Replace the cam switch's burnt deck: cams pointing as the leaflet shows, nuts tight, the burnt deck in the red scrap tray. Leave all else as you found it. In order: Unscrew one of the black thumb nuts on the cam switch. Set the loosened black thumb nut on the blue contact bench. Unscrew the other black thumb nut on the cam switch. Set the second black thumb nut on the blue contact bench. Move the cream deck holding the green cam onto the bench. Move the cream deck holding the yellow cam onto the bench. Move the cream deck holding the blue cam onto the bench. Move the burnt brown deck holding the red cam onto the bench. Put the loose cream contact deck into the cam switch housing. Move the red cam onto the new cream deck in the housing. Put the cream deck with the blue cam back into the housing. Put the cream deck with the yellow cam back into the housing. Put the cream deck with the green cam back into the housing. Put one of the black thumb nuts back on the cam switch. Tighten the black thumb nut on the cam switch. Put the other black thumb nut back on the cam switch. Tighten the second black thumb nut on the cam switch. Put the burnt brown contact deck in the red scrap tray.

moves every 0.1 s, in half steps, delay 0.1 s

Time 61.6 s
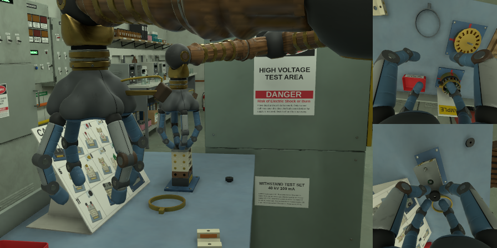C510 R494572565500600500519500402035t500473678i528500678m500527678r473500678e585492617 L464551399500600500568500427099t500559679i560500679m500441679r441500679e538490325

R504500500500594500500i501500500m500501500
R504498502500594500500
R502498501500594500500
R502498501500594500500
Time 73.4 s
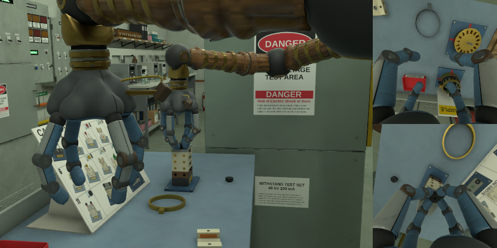C510 R494573565500600501408500539021t500481678i520500678m500521678r479500678e586508614 L464551399500600500568500427099t500559679i560500679m500441679r441500679e538490325

R502496501499406502500
R500496500499406502500e495478502
R500496500500406500500
R500496500500406500500e490482497
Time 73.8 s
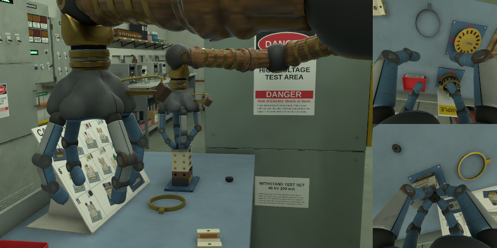C510 R494573565500600500405500469021t500480678i520499678m500521678r479500678e586504615 L464551399500600500568500427099t500559679i560500679m500441679r441500679e538490325

R500496500499406502500
R500496500499406502500e494486499
R501496498500406500500
R501496498500406500500e494482499
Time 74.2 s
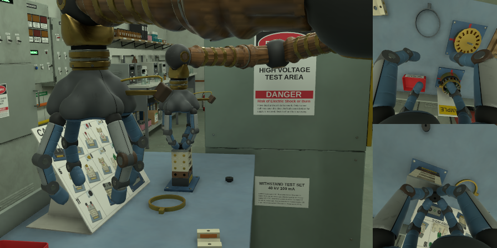C510 R494573565500600500448500414021t500480678i520499678m501521677r480500678e586500616 L464551399500600500568500427099t500559679i560500679m500441679r441500679e538490325

R501496498499406502500
R501496498499406502500m499484491r518501490e496484500
R503496499500406500500
R503496499500406500500
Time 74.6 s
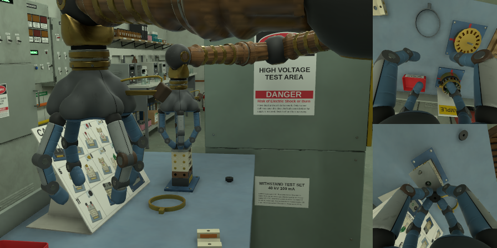C510 R494573565500600500517500402021t500480678i520499678m501521677r480500678e585497617 L464551399500600500568500427099t500559679i560500679m500441679r441500679e538490325

R501498498498406499500e495490497
R503498499497406501500
R503496499499406502500
R503496499500406500500e493490496
